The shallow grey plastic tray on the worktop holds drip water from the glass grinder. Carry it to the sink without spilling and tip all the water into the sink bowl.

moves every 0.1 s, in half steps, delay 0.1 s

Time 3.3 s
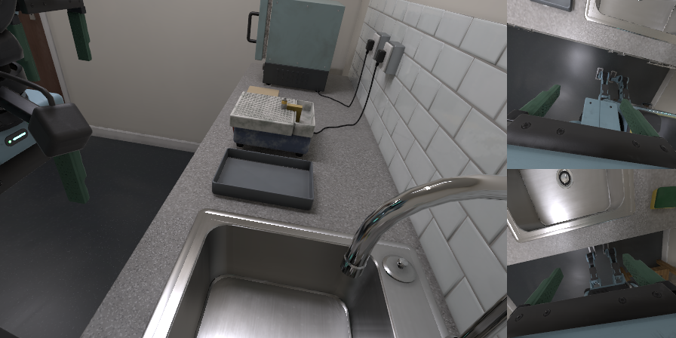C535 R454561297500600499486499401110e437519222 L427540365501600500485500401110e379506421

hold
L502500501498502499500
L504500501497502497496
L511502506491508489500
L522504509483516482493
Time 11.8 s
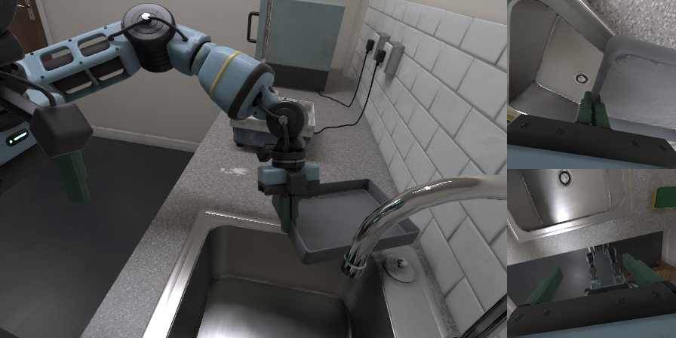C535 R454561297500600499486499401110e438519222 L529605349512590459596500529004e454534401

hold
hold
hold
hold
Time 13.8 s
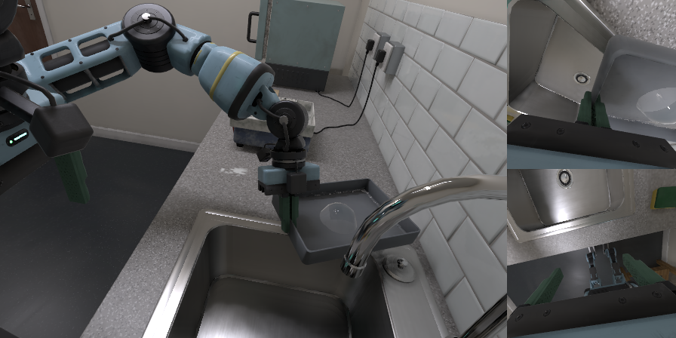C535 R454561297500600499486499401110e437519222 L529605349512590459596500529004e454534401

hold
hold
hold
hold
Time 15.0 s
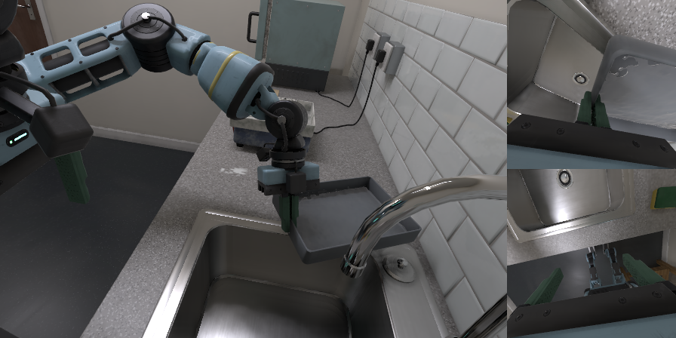C535 R454561297500600499486499401110e438519222 L529605349514591461596497529004e454534401

L503484503519500479500e491480503
L503486503522502477500e494482500
L503486503524502478500e492480498
L503486503523502480500e495482494
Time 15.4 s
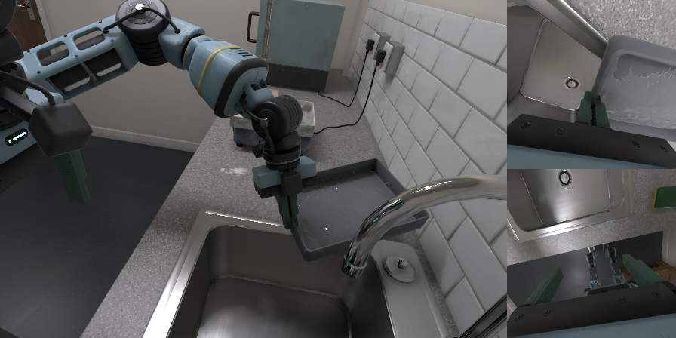C535 R454561297500600499486499401110e437519222 L530603350527593476594480527004e452531402

L501488503521500479500e495484494
L502488501521500479500e495486494
L500490500523500480500e497490495
L500488500523502480500e500490492
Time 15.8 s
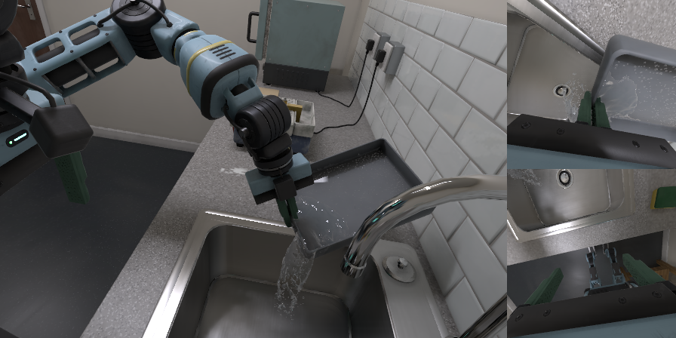C535 R454561297500600499486499401110e438519222 L530601350540591491590463523004e451528401

L500490500523502480500e502494492
L500490500523500480500e505498491
L498492499523500480500e506500489
L498492499526500479500e508504488
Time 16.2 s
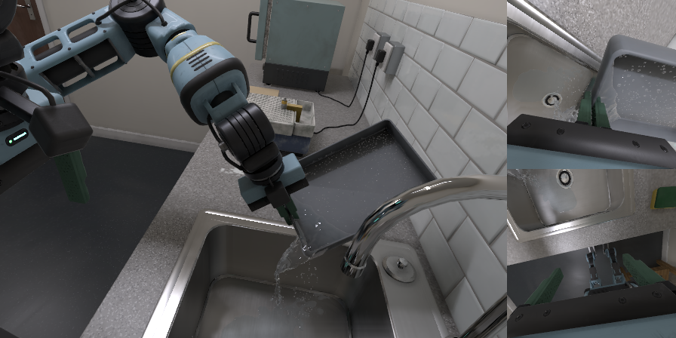C535 R454561297500600499486499401110e437519222 L530599350552585507584447515004e451526399

L499492497526500477500e511506487
L499492496526502477500e513508485
L497494495528502477500e517516485
L495492494529500475500e521528488
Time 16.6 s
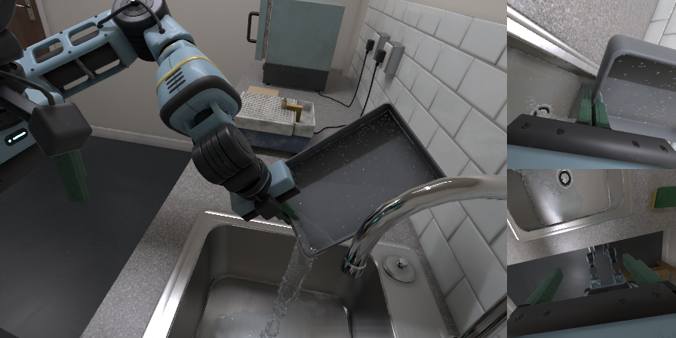C535 R454561297500600499486499401110e437519222 L530597350565572522574433503004e453527397

L495494494529500475500e522536490
L495494494531500476500e524536484
L495494494531500476500e523534480
L494494492531500476500e523540480
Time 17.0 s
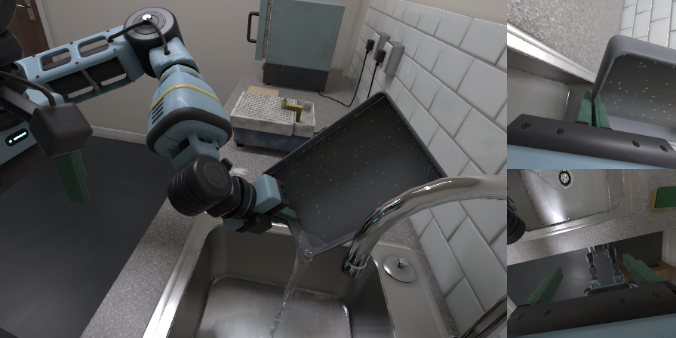C535 R454561297500600499486499401110e437519222 L529596348577553536560421487004e458534393

L494496492529500475500e524560491
Re498494499 L492492491529500475500e523570495
L494494492528500477500e518574495
L494498492525500481500e514570496
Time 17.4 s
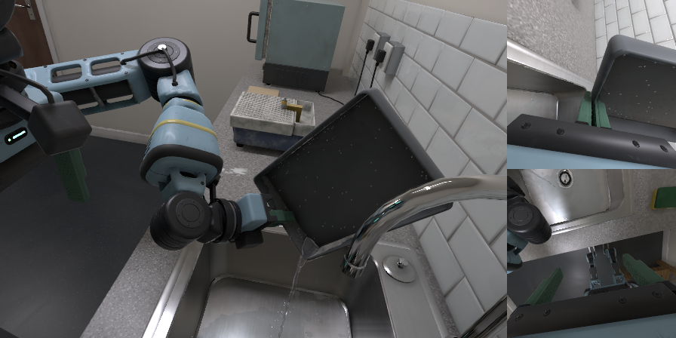C535 R454561297500600499486499401110e437518222 L527595347584530545546417470004e463546391

L495494494516500484500e507546498
L497494497507500490500
L498498499503500497500e501510498
Le500506500
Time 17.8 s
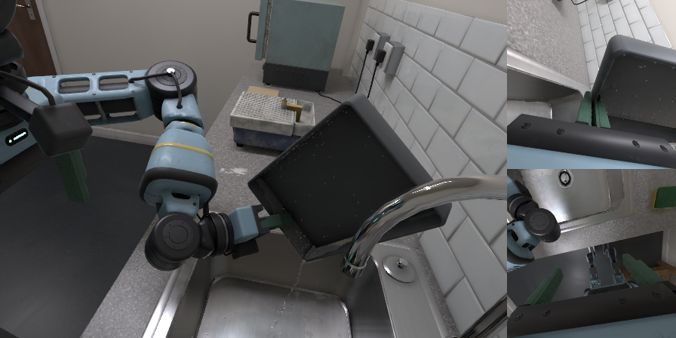C535 R454561297500600499486499401110e437518222 L526594346586517548538416461004e465556390

hold
L500500500498500499500
hold
hold
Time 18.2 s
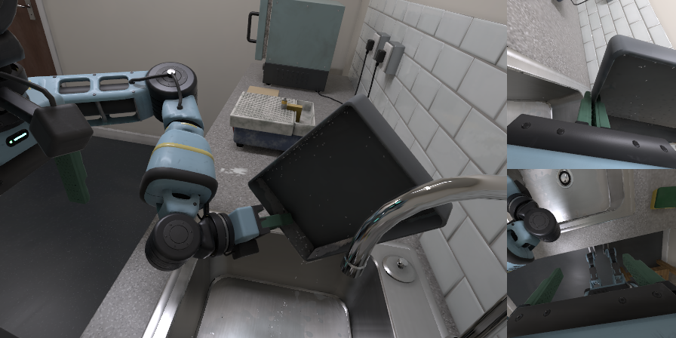C535 R454561297500600499486499401110e437518222 L527594346586517548539416461004e465557390

L500500500500500500500
hold
hold
hold
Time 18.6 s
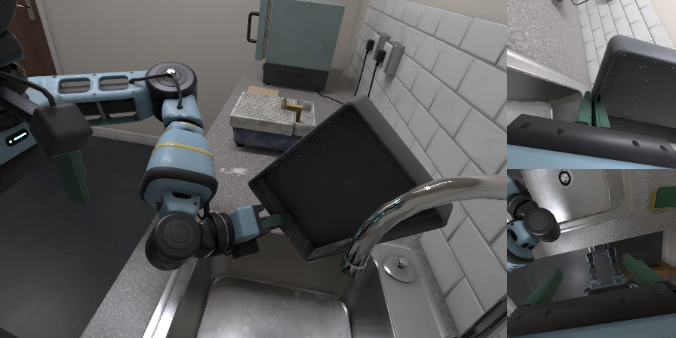C535 R454561297500600499486499401110e437518222 L527594346586518548539417461004e465557390

hold
hold
hold
hold
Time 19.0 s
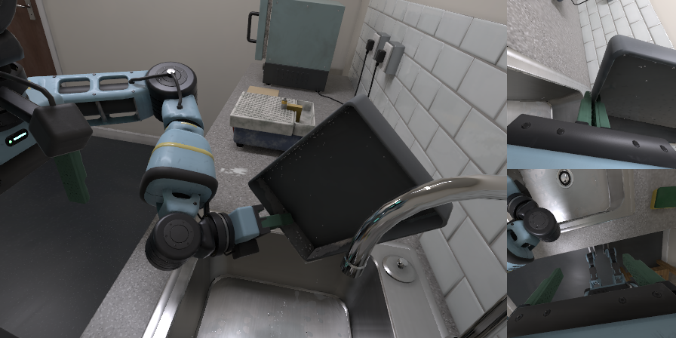C535 R454561297500600499486499401110e437518222 L527594346586518548539417461004e465557390

hold
hold
hold
hold
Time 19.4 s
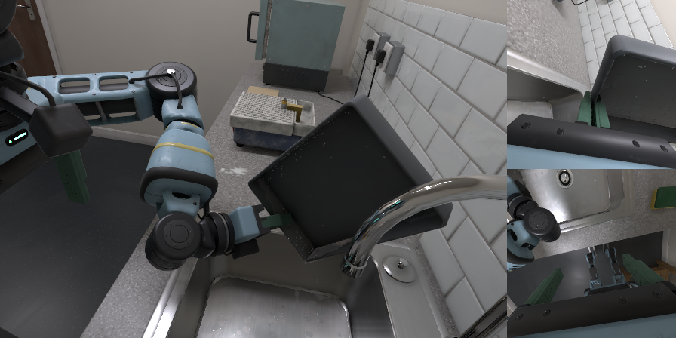C535 R454561297500600499486499401110e437518222 L527594346586518548539417461004e465557390

hold
hold
hold
hold
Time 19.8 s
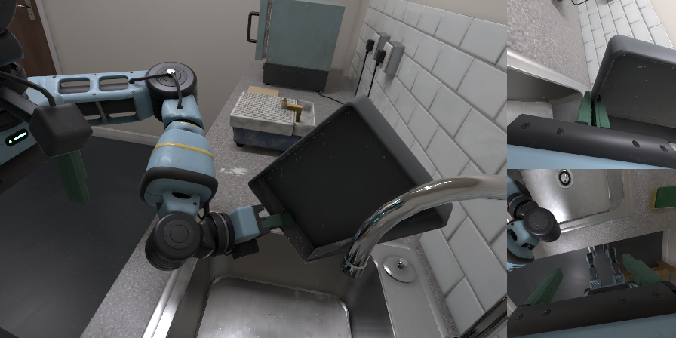C535 R454561297500600499486499401110e437518222 L527594346586518548539417461004e465557390

hold
hold
hold
hold
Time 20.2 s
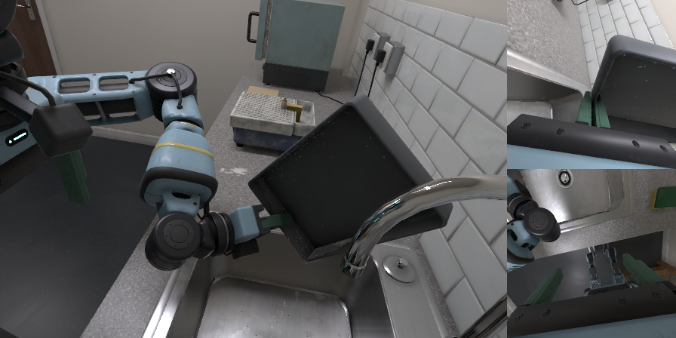C535 R454561297500600499486499401110e437518222 L527594346586518548539417461004e465557390

L500500500497500501500
L501500503492500504500e497486501
L505502506484500512500e493468508
L508504509473500521500e487462521
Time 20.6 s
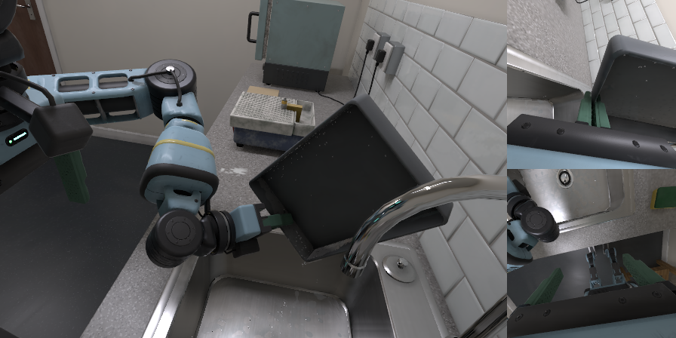C535 R454561297500600499486499401110e437518222 L527594346585522547542417464004e465555390

L507508511466500527500e481472534
Re501502498 L507504511461500530500e476486543
L509504511459500531500e477498545
L505512510458500533500
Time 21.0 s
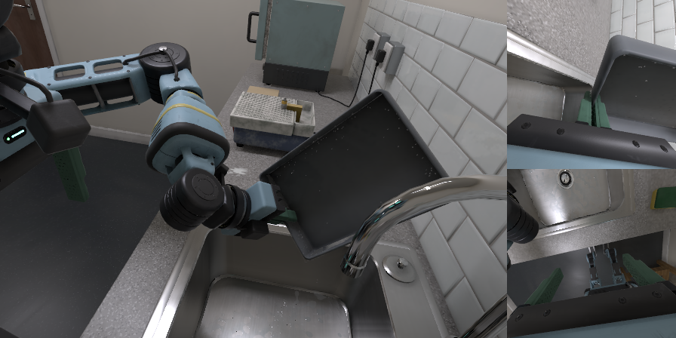C535 R454561297500600499486499401110e437518222 L529596348577552537560422485004e461549397

L508498507457500529500
L504506508459498529500
L503508505461498532500e483496526
L503508503459500531500e485494522
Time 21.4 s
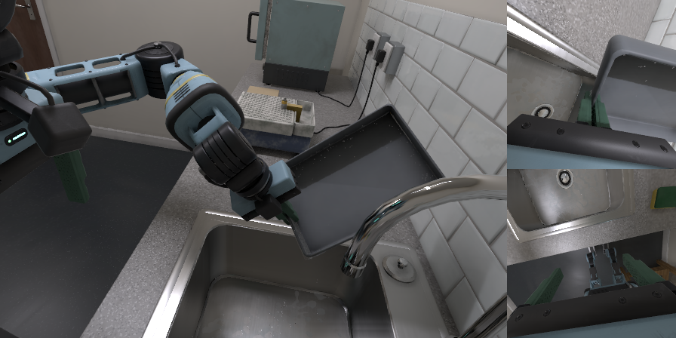C535 R454561297500600499486499401110e438519222 L530598350560578517578438508004e457550405

L502508501459500529500e487508521
L499510504459500529500e490508518
L490516512461502532500e488504519
L480512523461504530500e480504529
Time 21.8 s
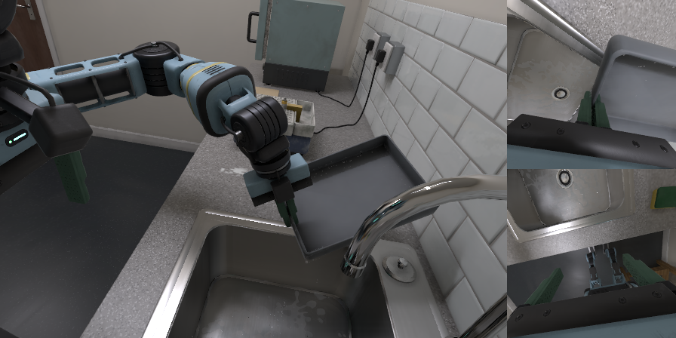C535 R454561297500600499486499401110e438519222 L530601350538592490591465522004e454550409

L461514544463508530500e465508546
L442516570466512529500e452514558
L431508592474518523500e440514565
L423510606484522516500
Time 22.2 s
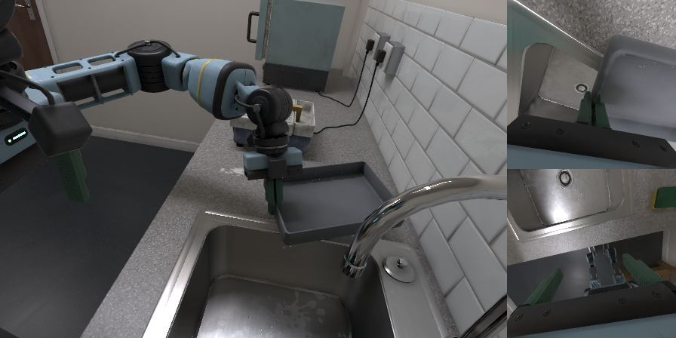C535 R454561297500600499486499401110e437519222 L520604362514592463598493520004e447552418

L422502609493522508500
L420502613499522502500
L422510614500524500500
L425518613502524501500
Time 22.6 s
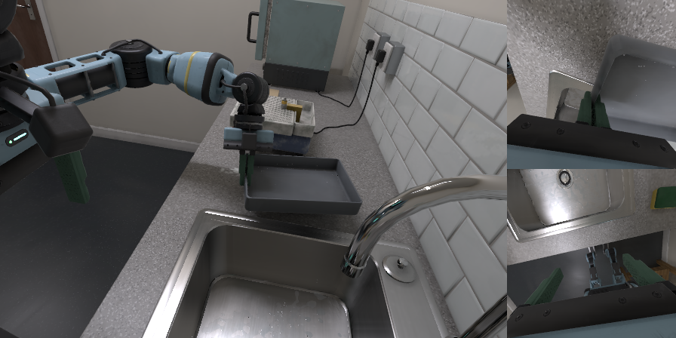C535 R454561297500600499486499401110e438519222 L504605386502590456600500503004e431556431

L433526605503522499500
L444532591503518499500
L458536566502514501500
L475536540
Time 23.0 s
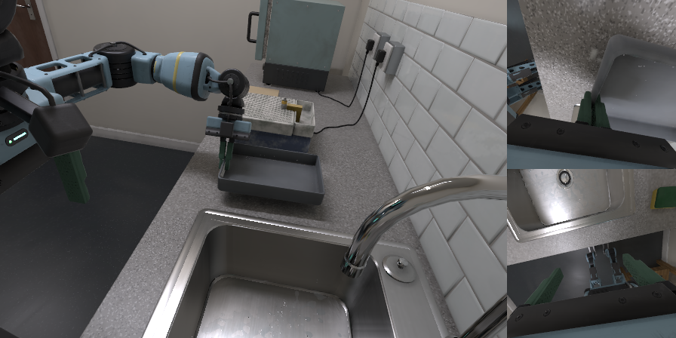C535 R454561297500600499486499401110e438519222 L491611407495590457599500488004e418560439

L488532519501504498500
L496524507501502498500
L499516502
L500508500
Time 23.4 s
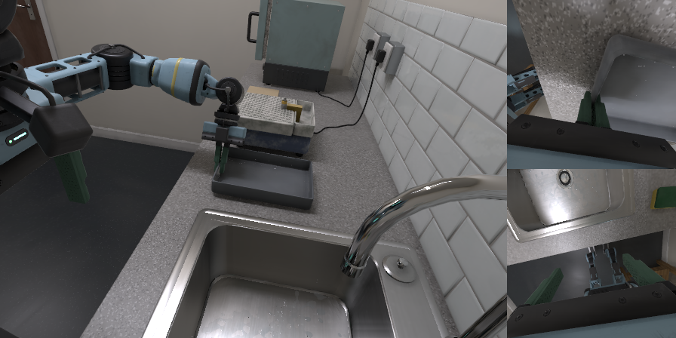C535 R454561297500600499486499401110e438519222 L488618410494590457599500485004e415562440

L500504500
hold
L500500500
hold
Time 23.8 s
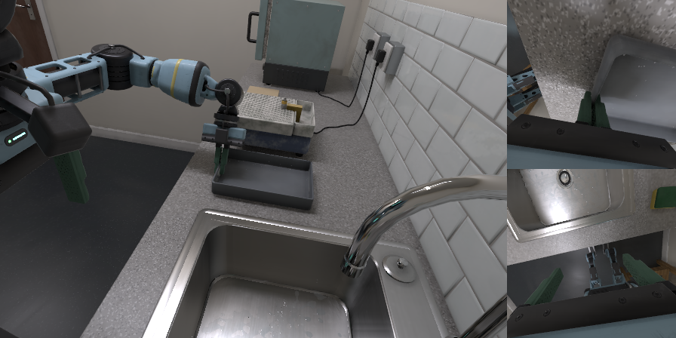C535 R454561297500600499486499401110e438519222 L488618410494590457599499485004e415562440

L500502500501500503518
hold
hold
hold
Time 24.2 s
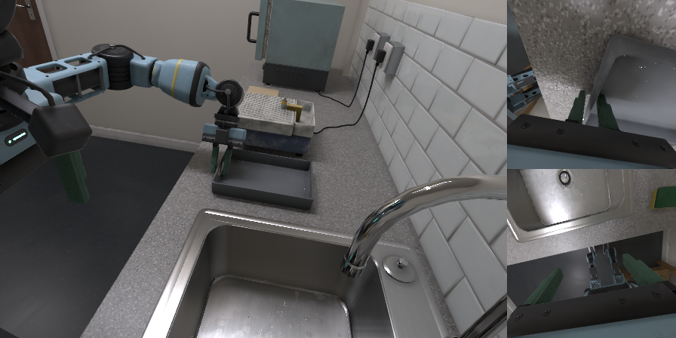C535 R454561297500600499486499401110e438519222 L489619410494590457599500485022e415562440

L500498500
L500490500
L500478500501500498509
L498454499
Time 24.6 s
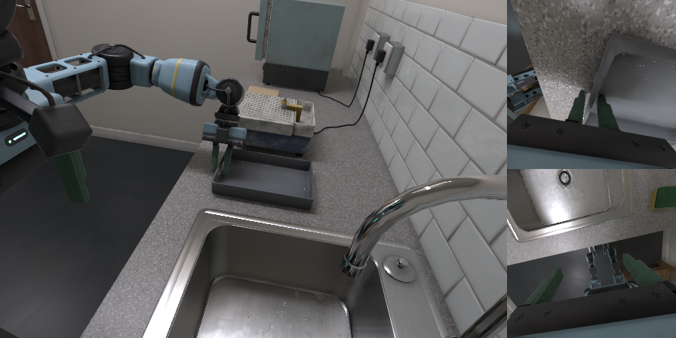C535 R454561297500600499486499401110e438519222 L489617410493590458599500485022e415561440

L496432501500500500540
L491418501499500502540
L485414502499500502540
L476418503500500500540
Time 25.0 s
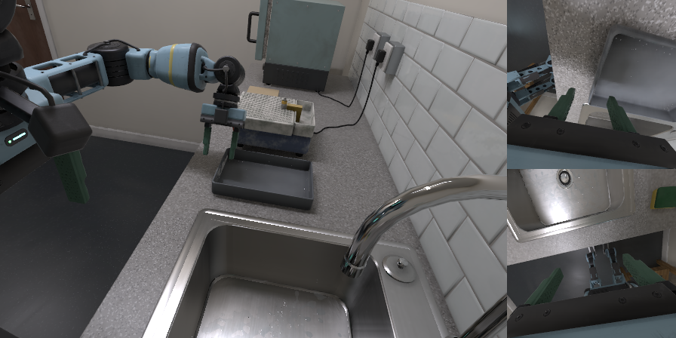C535 R454561297500600499486499401110e438519222 L487602411494590458599500485066e414560440

L472430504500500500536
L476452503
L485474502
L491490501
